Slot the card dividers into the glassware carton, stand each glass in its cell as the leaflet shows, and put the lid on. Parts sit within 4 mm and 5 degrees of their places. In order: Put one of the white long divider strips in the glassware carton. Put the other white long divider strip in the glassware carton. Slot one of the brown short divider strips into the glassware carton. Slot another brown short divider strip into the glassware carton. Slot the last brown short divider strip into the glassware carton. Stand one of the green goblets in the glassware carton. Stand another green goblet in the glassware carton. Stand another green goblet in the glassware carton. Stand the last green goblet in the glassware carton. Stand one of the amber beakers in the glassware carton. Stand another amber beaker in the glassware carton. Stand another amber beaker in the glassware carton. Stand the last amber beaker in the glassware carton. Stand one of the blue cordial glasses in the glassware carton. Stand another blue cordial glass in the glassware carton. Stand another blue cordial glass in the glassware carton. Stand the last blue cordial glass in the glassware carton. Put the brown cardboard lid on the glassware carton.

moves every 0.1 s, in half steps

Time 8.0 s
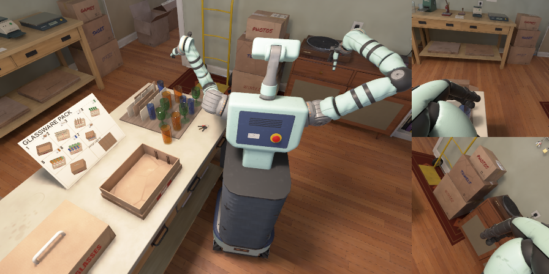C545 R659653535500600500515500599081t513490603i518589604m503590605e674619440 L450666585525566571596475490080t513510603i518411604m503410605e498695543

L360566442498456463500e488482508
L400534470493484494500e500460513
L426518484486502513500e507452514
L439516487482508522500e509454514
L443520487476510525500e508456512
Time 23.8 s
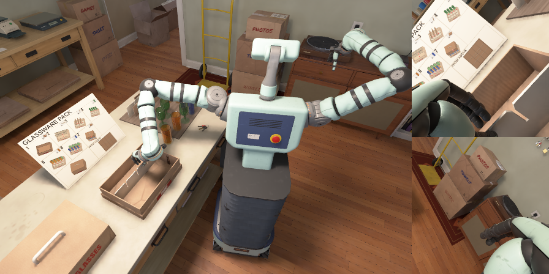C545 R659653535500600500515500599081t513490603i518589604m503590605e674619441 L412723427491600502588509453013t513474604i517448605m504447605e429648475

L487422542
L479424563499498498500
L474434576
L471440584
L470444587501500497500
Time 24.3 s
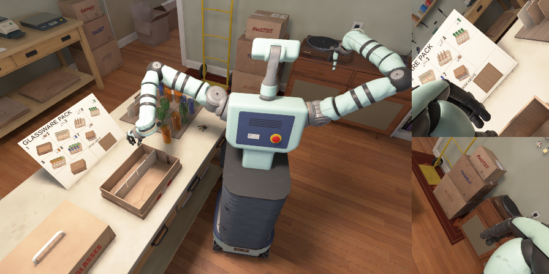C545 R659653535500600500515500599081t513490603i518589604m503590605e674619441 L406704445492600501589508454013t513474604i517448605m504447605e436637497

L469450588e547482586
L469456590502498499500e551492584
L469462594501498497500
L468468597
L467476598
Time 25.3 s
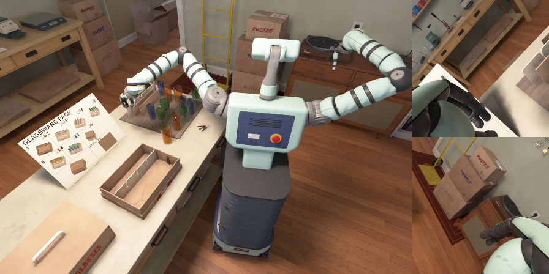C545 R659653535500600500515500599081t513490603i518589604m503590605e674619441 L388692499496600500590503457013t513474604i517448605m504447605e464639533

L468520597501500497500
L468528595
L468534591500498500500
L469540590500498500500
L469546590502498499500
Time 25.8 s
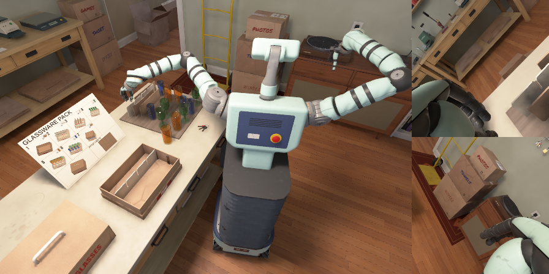C545 R659653535500600500515500599081t513490603i518589604m503590605e674619441 L380701526499600500591501458013t513474604i517448605m504447605e468648539

L470550587502498499500
L472556577
L476560567500500500500
L485556543
L492544520503500501500
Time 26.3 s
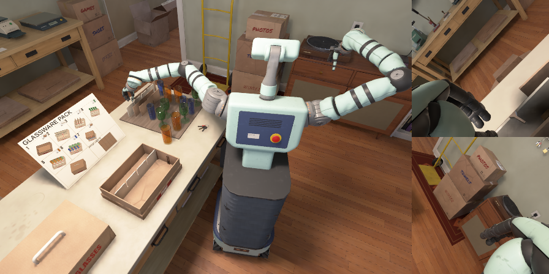C545 R658653535500600500515500599081t513490603i518589604m503590605e674619440 L373717547500600499591499459013t513474604i517448605m504447605e465662539

L495520504
L499502498
hold
hold
hold
hold
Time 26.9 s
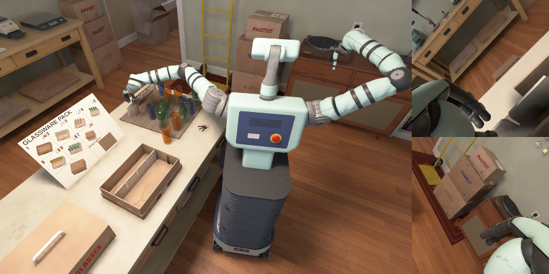C545 R659653535500600500515500599081t513490603i518589604m503590605e674619440 L373720548500600500591500459013t513474604i517448605m504447605e464664539

L500512496t500496501i500504501m500505500
L499526494
L500524496t500496500i500505500m500505500
L502514499t500494500i500508500m500506500
L501504497t500494500m500505500
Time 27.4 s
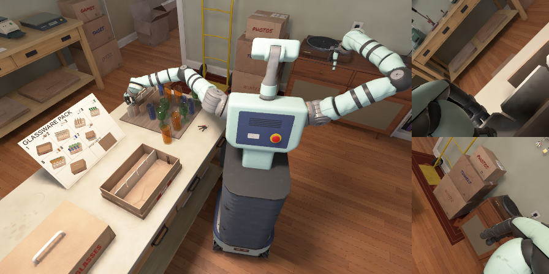C545 R658653535500600500515500599081t513490603i518589604m503590605e674619440 L372726547500600500591500459003t513469605i517453606m504453606e464668539

Lt500495500m500505500
Lt500497499m500501499
Lt501493497i500505498m500502498
Lt501489496i500507497m500503498
Lm500503498
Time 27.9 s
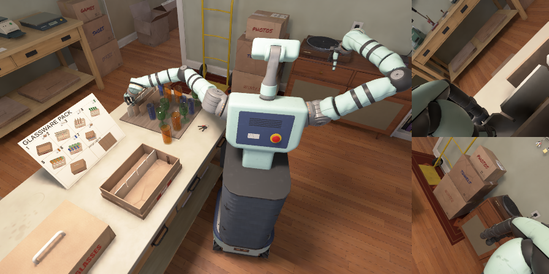C545 R659653535500600500515500599081t513490603i518589604m503590605e674619440 L372726547500600500591500459000t513467605i518456606m503455605e464668539

Lt501489496i499507497m500504498
hold
hold
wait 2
L504496498
hold
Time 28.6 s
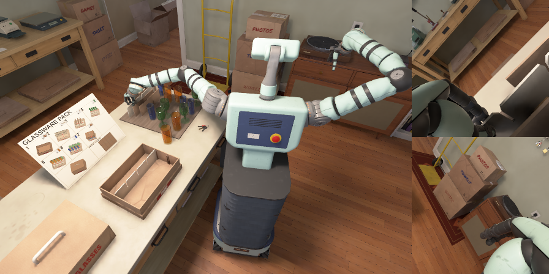C545 R658653535500600500515500599081t513490603i518589604m503590605e674619440 L373726547500600500591500459000t513467605i518456605m503456605e464668539

hold
hold
L501494497
L500490496
L497490488
L492492479
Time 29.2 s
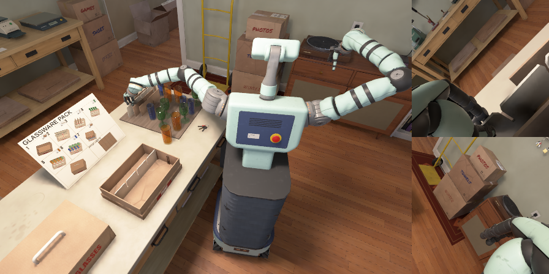C545 R659653535500600500515500599081t513490603i518589604m503590605e674619440 L372725546500600500591500459000t513467605i518456606m503456605e464667539

L488494466
L484496457
L481496456
L482496458
L486500465e482494486
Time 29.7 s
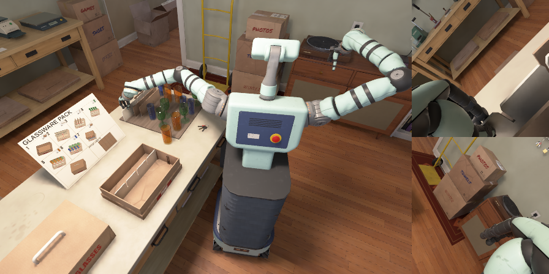C545 R658653535500600500515500599081t513490603i518589604m503590605e674619440 L367725535500600500591500459000t513467605i518456606m503456605e458667535

L490504474
L495502485
hold
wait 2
Lt500495499i500504499m500502500
Lt499500500i500501500m500501500
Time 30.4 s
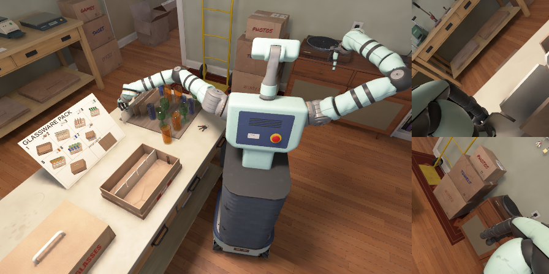C545 R659653535500600500515500599081t513490603i518589604m503590605e674619441 L366726533500600500591500459000t513467605i518456606m503456605e456666533

Lt500501500i500499500m500499500
Lt500501500i500498500m500498500
Lt500502499i500497499m500497499
Lt500502500i500497500m500497500
Lt500505500i500494500m500495500
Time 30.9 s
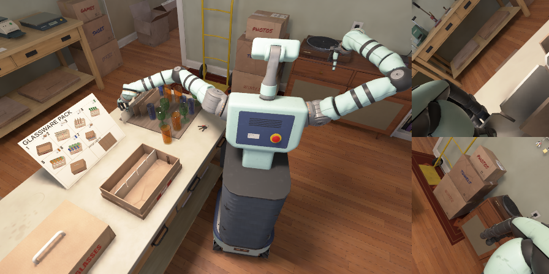C545 R658653535500600500515500599081t513490603i518589604m503590605e674619441 L366726533500600500591500459005t513470605i518453605m503452605e456666533

Lt500503500
hold
Li500499500
hold
hold
L504496503
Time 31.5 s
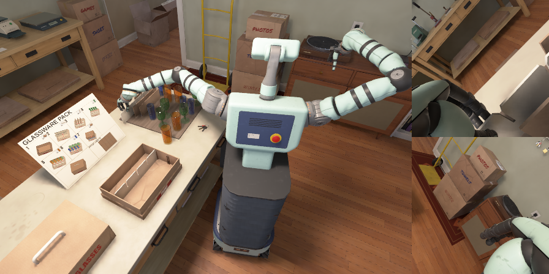C545 R658653535500600500515500599081t513490603i518589604m503590605e674619441 L366726533500600500591500459011t513473605i518448606m503449605e456666533

L508496512
L513494523
L516492534
L519492540
L520492542500498500500
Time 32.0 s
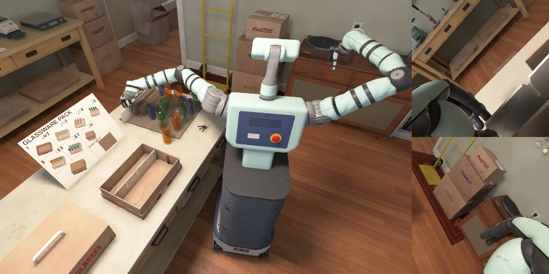C545 R659653535500600500515500599081t513490603i518589604m503590605e674619441 L370725540500600500591500459011t513473605i518448606m503449605e460666537

L517494536
L513494527
L510494515
L504496505
hold
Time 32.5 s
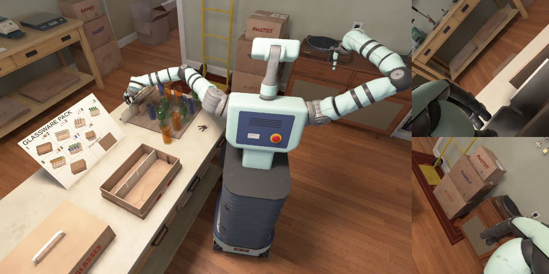C545 R659653535500600500515500599081t513490603i518589604m503590605e674619440 L373724547500600500592500460011t513473605i518448606m503449605e464666539

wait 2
Lt500495500i500506500m500506500
L501498497500498500500
L501502497t500495500i500507500
L502506499t500495500i500506500m500506500
L502504499t500495500
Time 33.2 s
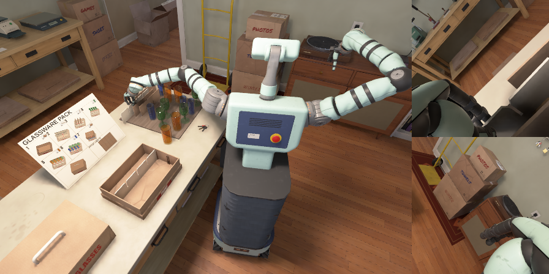C545 R659653535500600500515500599081t513490603i518589604m503590605e674619440 L373725547500600500592500461001t513468605i518455606m503455606e464667539

Lt500496499i499504498m501502499
Lt501492496i499505497m501502497
Lt501490496i499506497m501503497
Li500505497
Lm500502499
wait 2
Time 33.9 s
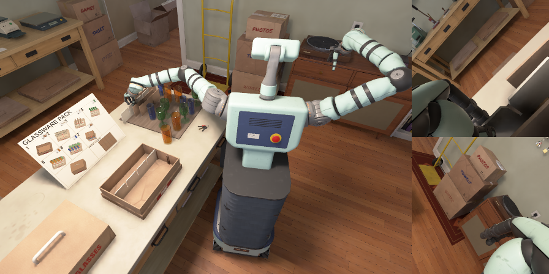C545 R658653535500600500515500599081t513490603i518589604m503590605e674619440 L373726547500600500592500461000t513468605i518457606m504456605e464667539

L501480497
L502458495
L504430489
L506410484
L509402476
